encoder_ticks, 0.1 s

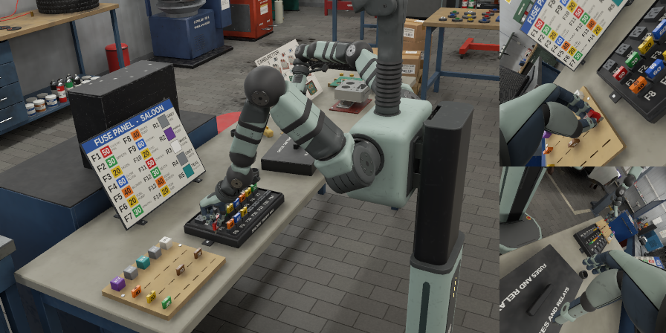R joints 123 40 11 45 4 -96 -125, 520 -426 196, 0 0 -100, -14 99 0, 81, tips 13 -10 103, 18 89 104, 3 90 105, -11 90 102. L joints 152 23 -4 134 6 23 -19, 445 271 101, 2 0 -100, -100 -3 -2, 2, tips 13 -30 104, 19 -45 106, 5 -45 105, -8 -34 51. Torso joints 720. Base. Camera -356 1321 920, 48 -75 -44, -86 -51 -6
3452,2503,2178,2558,2091,957,627,81,13,-10,103,18,89,104,3,90,105,-11,90,102,3777,2305,1999,3576,2120,2308,1834,2,13,-30,104,19,-45,106,5,-45,105,-8,-34,51,720,0,0,2048

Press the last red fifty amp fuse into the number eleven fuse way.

3451,2504,2178,2558,2091,958,626,81,13,-10,103,18,89,104,3,90,105,-11,90,102,3740,2194,2116,3590,2187,2340,2012,0,14,-46,98,18,-37,102,4,-37,101,-8,-34,49,721,0,0,2048
